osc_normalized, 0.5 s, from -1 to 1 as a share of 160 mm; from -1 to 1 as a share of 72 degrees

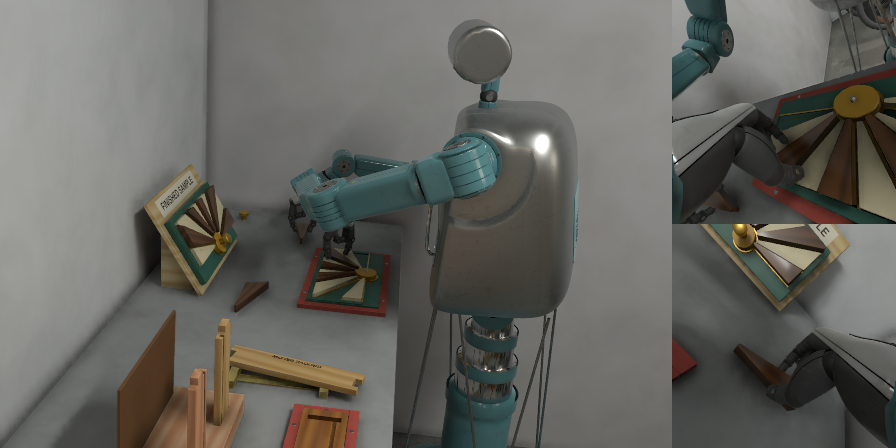R 592 -265 794, 0 0 -100, 94 35 0, 14, tips 15 25 124, 15 65 125, 6 44 64. L 431 -114 803, 2 -1 -100, 53 85 0, 26, tips 15 -18 125, 15 -75 126, 6 -44 73. Base. Camera -125 1620 1529, 29 -90 -34, -94 -33 7

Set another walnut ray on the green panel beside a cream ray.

[-0.425, 0.198, 0.255, -0.007, -0.002, 0.007, 0.99, 0.000, 0.000, 0.000, 0.000, 0.000, 0.000, 0.000, 0.006, -0.002, 0.051, 0.108, 0.175, -0.012, -0.018, 0.107, 0.40, 0.000, 0.012, 0.000, 0.000, -0.011, 0.000, 0.000, 0.000, 0.000, 0.000, 0.000, 0.000]
